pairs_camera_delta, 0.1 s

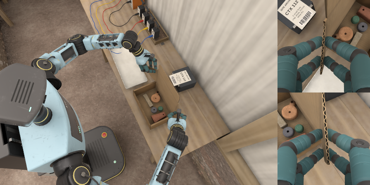R 192 123 971, 17 -30 94, 98 10 -15, 0, tips 19 -7 130, 19 7 131, -19 8 131, -19 -6 130. L 73 -126 1051, 53 56 63, -53 80 -27, 0, tips 18 7 131, 19 -7 130, -19 -8 130, -19 6 130. Base. Camera 1101, -1 -41 -91

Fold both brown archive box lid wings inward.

R: position x=-15 y=+0 z=+1 rotation rx=+1.9 ry=+1.8 rz=+10.1 thumb thumb_x=+0 thumb_y=+8 thumb_z=-3 index index_x=+0 index_y=-14 index_z=-7 middle middle_x=+0 middle_y=-16 middle_z=-8 ring ring_x=+0 ring_y=+13 ring_z=-7 | L: position x=-8 y=+9 z=-3 rotation rx=-3.5 ry=-4.5 rz=-10.0 thumb thumb_x=+0 thumb_y=-10 thumb_z=-5 index index_x=+0 index_y=+13 index_z=-7 middle middle_x=+0 middle_y=+14 middle_z=-7 ring ring_x=+0 ring_y=-12 ring_z=-6 | base forward=+0 left=+0 turn_left=+0.0
